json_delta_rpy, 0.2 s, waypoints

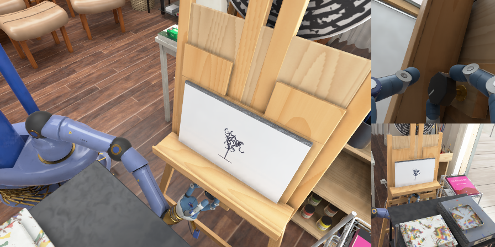R 707 -332 645, 58 -6 81, 48 83 -28, 42, tips 0 -26 147, 27 15 147, -26 15 147. Camera 620 -703 1396, 2 68 -73, 100 -3 0

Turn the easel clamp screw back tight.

{"arm": {"position": {"x": -1.5, "y": 0.5, "z": 0.2}, "rotation": {"roll": -1.0, "pitch": -1.0, "yaw": 0.1}, "grip": 0.23, "thumb": {"thumb_x": 0.0, "thumb_y": 7.0, "thumb_z": 0.0}, "index": {"index_x": 0.6, "index_y": 1.5, "index_z": -0.4}, "middle": {"middle_x": 4.3, "middle_y": -2.3, "middle_z": 0.0}}}
